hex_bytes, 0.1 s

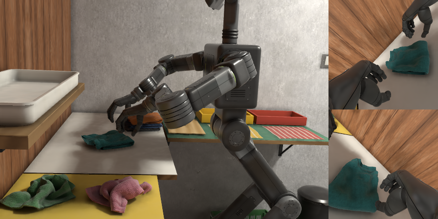R -202 391 1571, -24 97 -9, -90 -25 -35, 32, tips 15 23 125, 21 70 125, 4 70 125, -12 71 122, -28 73 109. L -128 381 1358, -22 98 5, 94 22 -24, 32, tips 15 -24 124, 21 -71 126, 4 -71 126, -12 -71 121, -27 -73 109. Base. Camera 1283, 1 20 98, 100 -5 0

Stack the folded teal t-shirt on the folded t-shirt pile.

7F97E87FD7CE825773AAC80080080080080080080080080080080080080080080086A7E781782D7FC80BAB4800800800800800800800800800800800800800800800800800800
